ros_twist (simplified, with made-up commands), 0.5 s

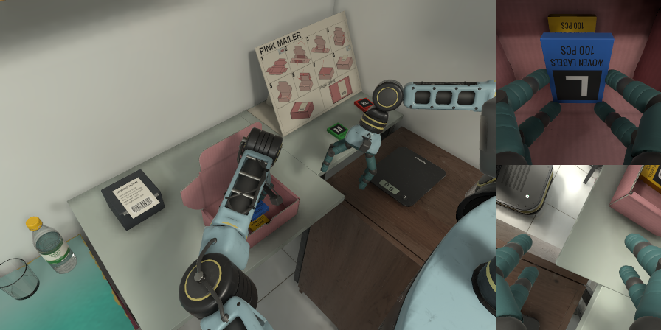R 387 -321 968, 5 44 -90, 91 35 22, 88, tips 19 -52 131, 19 52 131, -19 52 131, -19 -52 131. L 529 -104 936, 24 -2 -97, 10 99 1, 49, tips 19 32 131, 19 -34 131, -19 -26 130, -19 25 130. Base. Camera 135 288 1639, 49 -49 -72, -72 -70 -1

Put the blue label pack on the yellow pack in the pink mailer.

right_twist: {linear: {x: 0.000, y: 0.001, z: 0.000}, angular: {x: 0.00, y: 0.00, z: 0.00}}
right_gripper: {position: 0.088}
right_thumb: {thumb_x: 0.000, thumb_y: 0.000, thumb_z: 0.000}
right_index: {index_x: 0.000, index_y: 0.000, index_z: 0.000}
right_middle: {middle_x: 0.000, middle_y: 0.000, middle_z: 0.000}
right_ring: {ring_x: 0.000, ring_y: 0.000, ring_z: 0.000}
left_twist: {linear: {x: 0.000, y: -0.002, z: -0.065}, angular: {x: 0.00, y: 0.00, z: -0.01}}
left_gripper: {position: 0.035}
left_thumb: {thumb_x: 0.000, thumb_y: 0.000, thumb_z: 0.000}
left_index: {index_x: 0.000, index_y: 0.000, index_z: 0.000}
left_middle: {middle_x: 0.000, middle_y: 0.000, middle_z: 0.000}
left_ring: {ring_x: 0.000, ring_y: -0.003, ring_z: -0.002}
cmd_vel: {linear: {x: 0.000, y: 0.000}, angular: {z: 0.000}}
